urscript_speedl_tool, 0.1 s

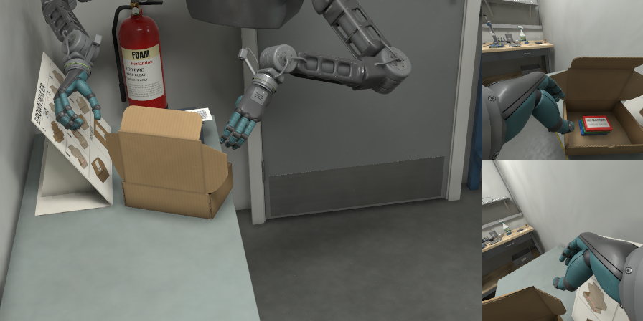R -410 834 1646, 51 62 -60, -69 -11 -71, 38, tips 15 20 124, 21 73 126, 4 73 126, -13 74 121. L -82 901 1658, -58 81 -5, 7 11 99, 57, tips 15 -11 125, 21 -83 126, 4 -83 126, -13 -83 122. Base. Camera 1897, -3 51 86, 100 5 0

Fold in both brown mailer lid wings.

speedl(in_tool([0.000, 0.000, 0.000, 0.00, 0.00, 0.00]), a=5) # right
rq_move(155) # right
set_thumb([0.000, 0.000, 0.000]) # right
set_index([0.000, 0.000, 0.000]) # right
set_middle([0.000, 0.000, 0.000]) # right
set_ring([0.000, 0.000, 0.000]) # right
speedl(in_tool([0.002, -0.207, -0.089, 0.14, 0.37, -0.13]), a=5) # left
rq_move(105) # left
set_thumb([0.000, 0.000, 0.000]) # left
set_index([0.000, 0.000, 0.000]) # left
set_middle([0.000, 0.000, 0.000]) # left
set_ring([0.000, 0.000, 0.000]) # left
set_base([0.000, 0.000, 0.00])
